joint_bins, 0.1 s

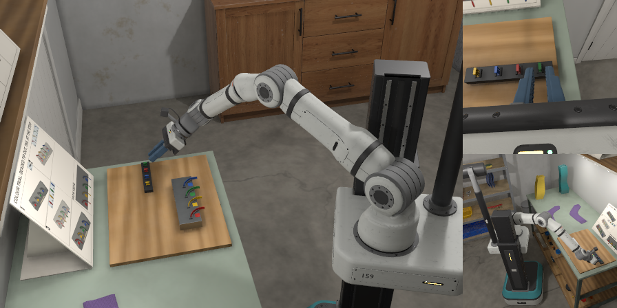R joints 123 63 65 -109 -42 -108, -248 -736 838, 29 -72 -63, -93 -38 0, 16. Torso joints 467. Base. Camera 1151 -165 1877, -80 -17 -57, -19 98 -4

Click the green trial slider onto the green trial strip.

127 132 123 127 129 130 36 128 128 128 128
